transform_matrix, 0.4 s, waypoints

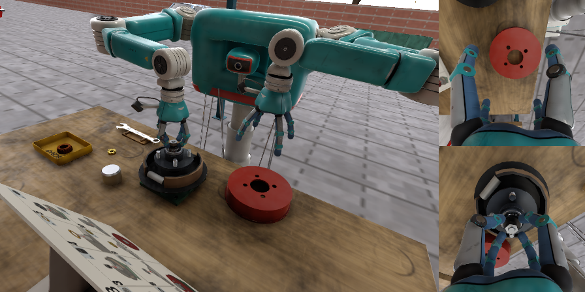R 426 -61 155, 0 0 -100, -100 8 0, 34, tips 0 -24 123, 24 0 123, 0 24 123, -24 0 123. L 359 181 220, -1 0 -100, -78 -63 1, 126, tips 0 73 123, 72 0 123, 0 -72 123, -73 0 123. Base. Camera 872 271 488, -78 -33 -53, -44 89 9
right matrix: -0.077 -0.997 0.000 0.426 -0.997 0.077 -0.001 -0.061 0.001 0.000 -1.000 0.155; gripper: 0.034; thumb: 0.000 -0.024 0.123; index: 0.024 0.000 0.123; middle: 0.000 0.024 0.123; ring: -0.024 0.000 0.123
left matrix: 0.632 -0.775 -0.005 0.359 -0.775 -0.632 -0.002 0.181 -0.001 0.006 -1.000 0.220; gripper: 0.126; thumb: 0.000 0.073 0.123; index: 0.072 0.000 0.123; middle: 0.000 -0.072 0.123; ring: -0.073 0.000 0.123
base: 0.000 0.000 0.000

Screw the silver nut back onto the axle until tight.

right matrix: 0.730 -0.684 -0.001 0.426 -0.684 -0.730 -0.002 -0.060 0.000 0.002 -1.000 0.155; gripper: 0.024; thumb: 0.000 -0.017 0.123; index: 0.016 0.000 0.123; middle: 0.000 0.017 0.123; ring: -0.017 0.000 0.123
left matrix: 0.633 -0.775 -0.007 0.358 -0.775 -0.633 0.004 0.181 -0.007 0.003 -1.000 0.220; thumb: 0.000 0.073 0.124; index: 0.072 0.000 0.124; middle: 0.000 -0.072 0.124; ring: -0.073 0.000 0.124
base: -0.001 0.000 0.001
